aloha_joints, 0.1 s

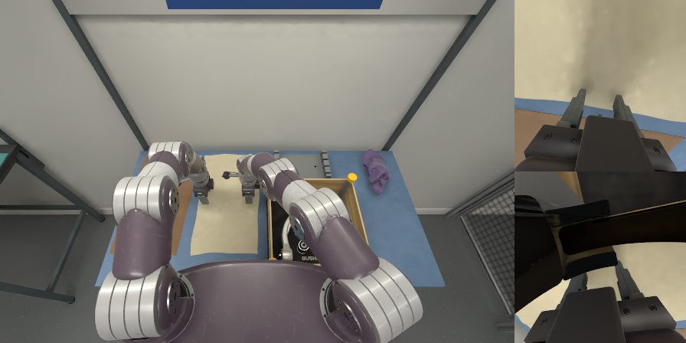R joints -26 90 14 37 0 40 116, 513 35 27, -1 0 -100, -100 0 1, 52. L joints 4 74 30 50 0 26 -94, 509 221 29, -1 0 -100, -100 0 1, 52. Torso joints 885. Base. Head 0 56. Camera 16 1 949, 56 0 -83, 0 -100 0
[0.068, 1.283, 0.530, 0.870, -0.004, 0.462, -1.638, 0.56, -0.460, 1.570, 0.236, 0.642, 0.002, 0.700, 2.030, 0.56, 0.885, 0.000, 0.000, 0.000, 0.000, 0.977]

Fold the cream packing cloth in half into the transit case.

[0.068, 1.310, 0.524, 0.852, -0.005, 0.456, -1.637, 0.56, -0.460, 1.601, 0.224, 0.620, 0.002, 0.698, 2.029, 0.56, 0.885, 0.000, 0.000, 0.000, 0.001, 0.977]
